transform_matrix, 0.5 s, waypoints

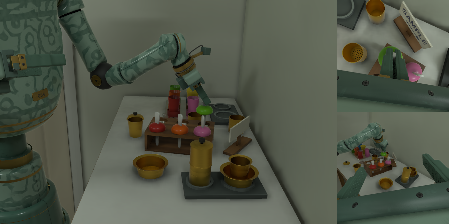R 352 -190 1169, 43 90 -7, 86 -38 35, 110. L 531 316 972, 47 30 -83, 54 -84 -1, 3. Base. Camera 825 -706 1326, -36 86 -35, 92 39 2
right matrix: -0.287 0.856 0.430 0.352 0.209 -0.382 0.900 -0.190 0.935 0.348 -0.070 1.169; gripper: 0.110
left matrix: 0.703 0.538 0.466 0.531 0.444 -0.843 0.303 0.316 0.556 -0.006 -0.831 0.972; gripper: 0.003
base: 0.000 0.000 0.000

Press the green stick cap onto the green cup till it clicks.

left matrix: 0.668 0.599 0.442 0.490 0.495 -0.801 0.337 0.373 0.556 -0.007 -0.831 1.065; gripper: 0.000
